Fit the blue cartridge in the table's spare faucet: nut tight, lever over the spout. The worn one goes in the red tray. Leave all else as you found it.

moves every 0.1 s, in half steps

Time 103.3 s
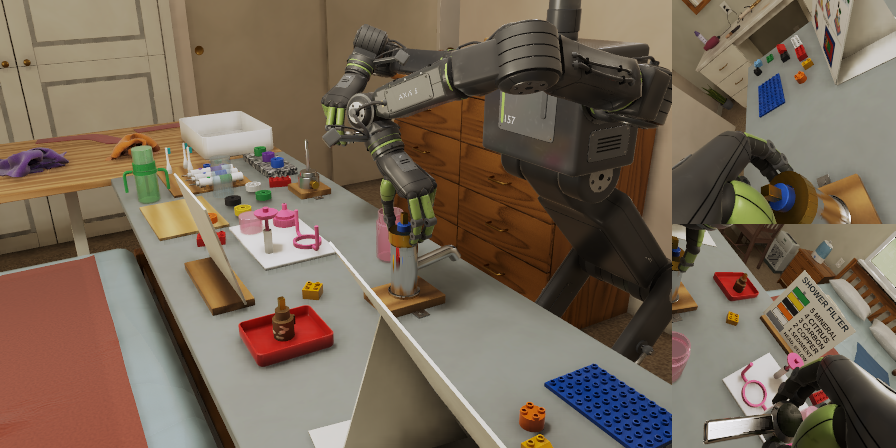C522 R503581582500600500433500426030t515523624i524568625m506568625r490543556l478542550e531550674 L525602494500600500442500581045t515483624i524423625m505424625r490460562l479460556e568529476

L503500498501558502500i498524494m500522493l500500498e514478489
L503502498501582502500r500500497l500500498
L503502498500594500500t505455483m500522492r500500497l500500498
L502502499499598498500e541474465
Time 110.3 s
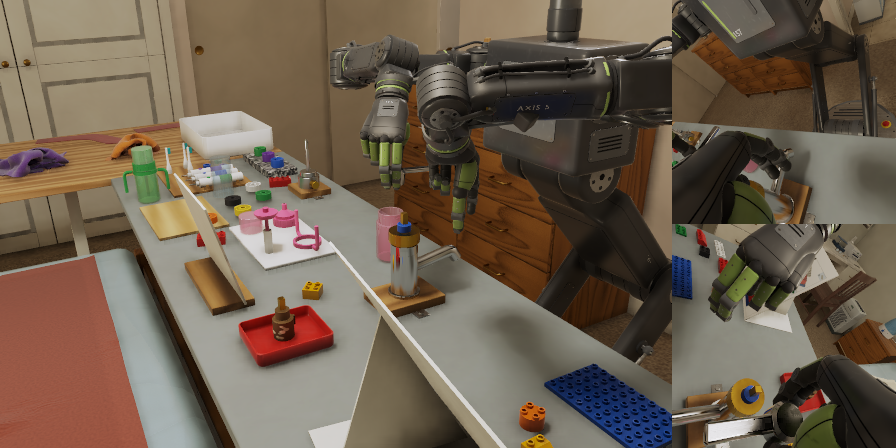C522 R522583505500600501474501404030t514523624i523568625m506568625r490543556l478542550e507546603 L546584465500600500476499403063t515492624i524415626m506414626r490460566l479461559e606534443

R522528424497484500500 L562500418500410500500e634514466
R513526452497486500500 L561498419500408500500e632522477
R506518475497492500500 L559498423500410500500e627526489
R501508492 L554498429500418500500
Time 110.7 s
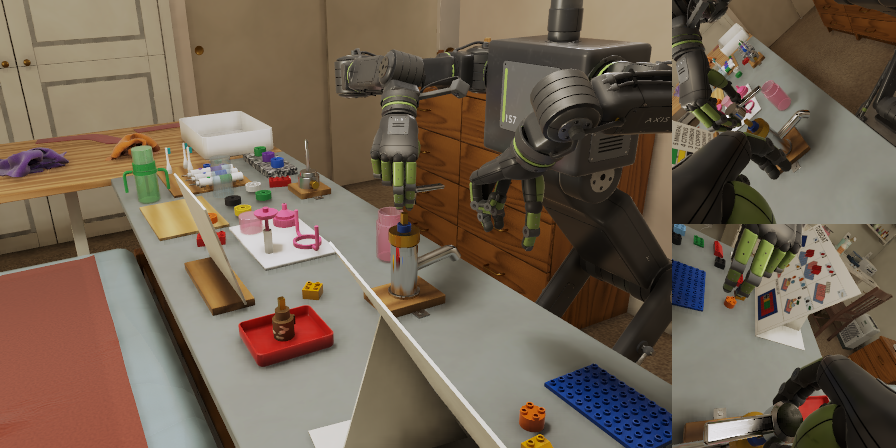C522 R525587495500600500482500402030t514523624i523568625m506568625r490543556l478542550e510549592 L559584447499600500543501410063t515492624i524415626m506414626r490460566l479461559e635539438

L546500438499432498500
R500500503500500500500t504528491i498487496 L532498457499452498500
L520500477500470500500
L508500491
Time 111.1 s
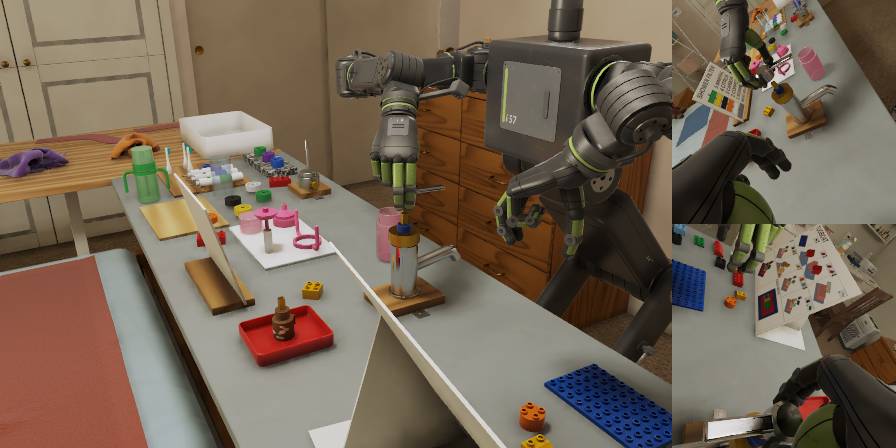C522 R525587494500600500482500402030t515523624i522569625m506568625r490543556l478542550e510550592 L565584438499600501569501428063t515492624i524415626m506414626r490460566l479461559e649544439

hold
R501500504 L501500504497500500500
hold
hold
